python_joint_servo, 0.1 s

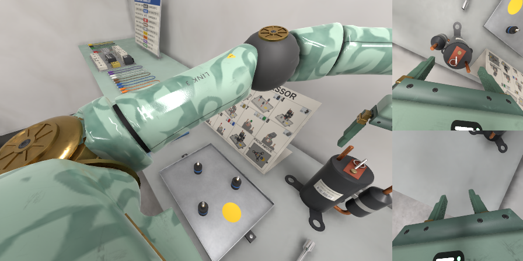R joints 73 42 -46 65 134 -124 109, 581 -304 111, -12 48 -87, 78 59 22, 52. L joints 116 -1 -96 51 142 -116 107, 603 9 250, 1 3 -100, -29 96 2, 103. Torso joints 243. Base. Head 54 43. Camera 157 67 522, 43 59 -68, 81 -59 0
right.servo_j([1.267, 0.736, -0.807, 1.126, 2.333, -2.159, 1.909])
right.gripper.move(0.052)
left.servo_j([2.025, -0.010, -1.682, 0.889, 2.481, -2.026, 1.862])
left.gripper.move(0.103)
torso.move(0.243)
base.move(0.000, 0.000, 0.000)
head.move(0.942, 0.753)

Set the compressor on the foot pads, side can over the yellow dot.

right.servo_j([1.273, 0.688, -0.808, 1.077, 2.389, -2.144, 2.042])
left.servo_j([2.010, -0.008, -1.690, 0.872, 2.471, -1.992, 1.903])
torso.move(0.242)
